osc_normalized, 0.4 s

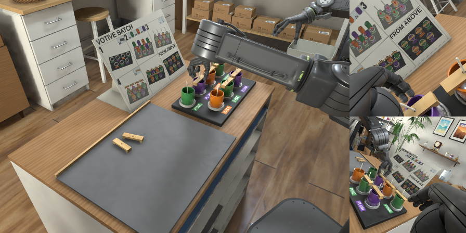R 520 -257 187, -3 44 -90, 59 73 34, 81, tips 13 -10 103, 18 89 104, 3 90 105, -11 90 102, -24 88 86. L 607 148 94, 0 0 -100, -92 -39 0, 34, tips 12 -15 105, 20 -62 106, 5 -62 106, -8 -35 49, -18 -34 45. Base. Camera -129 807 662, 63 -46 -62, -59 -81 1

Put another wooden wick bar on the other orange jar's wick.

[0.000, 0.000, 0.000, 0.000, 0.000, 0.000, -1.00, 0.000, 0.000, 0.000, 0.000, 0.000, 0.000, 0.000, 0.000, 0.000, 0.000, 0.000, 0.000, 0.000, 0.000, 0.000, -0.014, 0.072, 0.245, 0.003, -0.002, -0.070, -0.06, 0.000, 0.000, 0.000, 0.000, -0.002, -0.006, 0.000, 0.000, 0.000, 0.001, 0.003, 0.019, 0.005, 0.007, 0.021, 0.000, 0.000, 0.000]
